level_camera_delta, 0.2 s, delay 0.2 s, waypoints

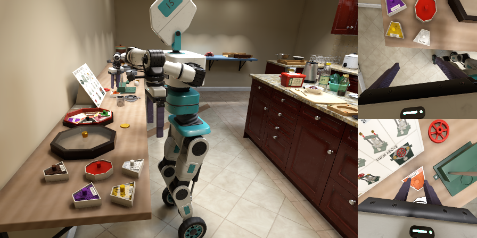R -526 498 1939, -17 98 12, 57 0 82, 44. L -80 366 826, 0 100 0, -35 0 94, 128. Base. Camera 587, 1 37 93, 100 -4 0

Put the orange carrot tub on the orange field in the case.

R500525499499500500500 B500500500
